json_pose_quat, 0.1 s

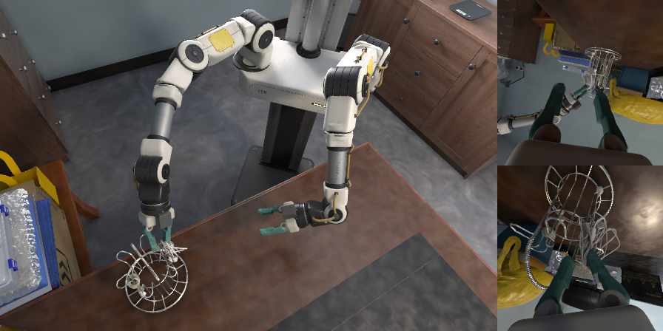R 717 -238 187, 56 20 -81, -73 58 -36, 17. L 573 4 159, 29 -88 -38, 95 31 0, 44. Camera 940 8 948, -56 -10 -82, -26 96 6
{"right": {"position": [0.717, -0.238, 0.187], "rotation": [0.308, -0.457, 0.833, -0.047], "gripper": 0.017}, "left": {"position": [0.573, 0.004, 0.159], "rotation": [0.451, 0.489, 0.673, -0.325], "gripper": 0.044}}

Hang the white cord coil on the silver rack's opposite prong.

{"right": {"position": [0.712, -0.244, 0.188]}, "left": {"rotation": [0.451, 0.490, 0.672, -0.324]}}
